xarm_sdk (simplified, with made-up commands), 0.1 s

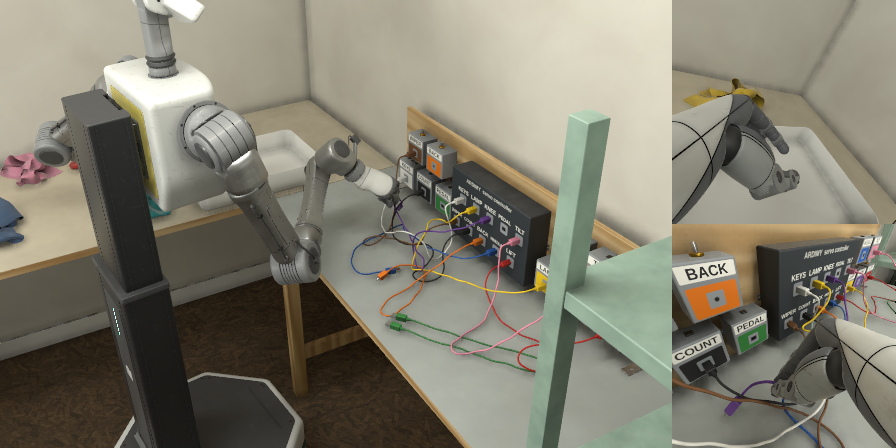R 609 -110 903, 49 20 -85, 38 -92 0, 0, tips 17 44 135, 19 55 136, 7 48 68, -11 47 60. L 381 422 981, 83 -22 -51, -26 -97 0, 13, tips 15 -30 134, 16 -71 135, 7 -47 80, -11 -43 71. Base. Camera -466 -1555 1916, 45 73 -52, 84 -54 -4
right.set_servo_cartesian([608.6, -109.9, 902.6, -179.9, -32.1, 22.3])
right.set_gripper_position(0)
right.move_thumb(17.5, 44.5, 134.9)
right.move_index(18.7, 55.5, 135.7)
right.move_middle(7.2, 48.2, 67.8)
right.move_ring(-10.8, 47.1, 60.1)
left.set_servo_cartesian([380.6, 421.8, 980.7, -179.9, -59.6, -15.0])
left.set_gripper_position(104)
left.move_thumb(15.2, -30.1, 133.9)
left.move_index(16.4, -71.2, 135.3)
left.move_middle(7.0, -46.9, 79.7)
left.move_ring(-11.1, -43.4, 71.4)
base.move(0.0, 0.0, 0.0)

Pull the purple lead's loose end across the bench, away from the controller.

right.set_servo_cartesian([599.3, -103.7, 910.0, -179.9, -32.0, 31.4])
right.set_gripper_position(2)
right.move_thumb(20.4, 67.4, 125.8)
right.move_index(21.9, 33.1, 126.4)
right.move_middle(7.2, 48.0, 68.0)
right.move_ring(-10.8, 46.5, 60.2)
left.set_servo_cartesian([380.9, 421.7, 980.5, -179.9, -59.7, -15.0])
left.set_gripper_position(106)
left.move_thumb(15.5, -30.0, 133.9)
left.move_index(16.7, -70.6, 135.1)
left.move_middle(6.2, -47.1, 79.8)
left.move_ring(-11.1, -43.1, 70.8)
base.move(0.2, 0.0, 0.0)
